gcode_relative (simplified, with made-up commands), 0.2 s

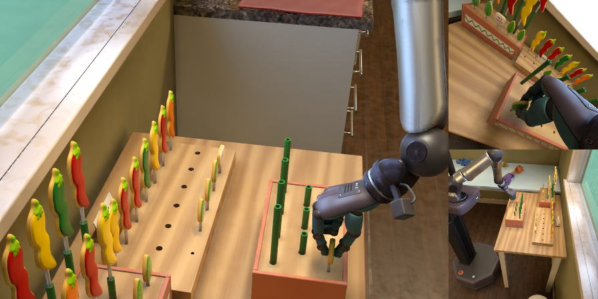R 340 379 139, 1 2 -100, 99 12 2, 0, tips 15 36 124, 16 55 125, 6 44 68, -10 41 60, -22 40 54. Base. Camera 250 1181 863, 28 -78 -56, -94 -34 2

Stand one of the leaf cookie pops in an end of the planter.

G91 G1 X-0.1 Y0.1 Z-3.3
